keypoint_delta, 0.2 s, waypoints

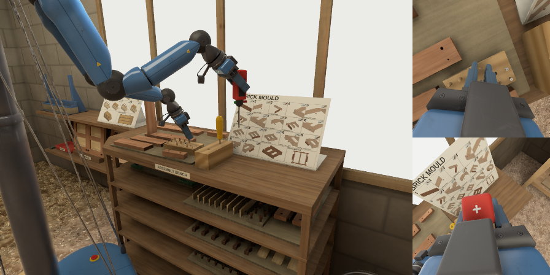R 128 120 996, 66 72 22, 32 0 -95, 46. L -98 381 1252, 39 91 15, 36 0 -93, 19. Base. Camera 455, -1 30 95, 100 3 0

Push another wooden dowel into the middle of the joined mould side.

R499499500504500491498500509 L502511498501500500501500501 B500500500
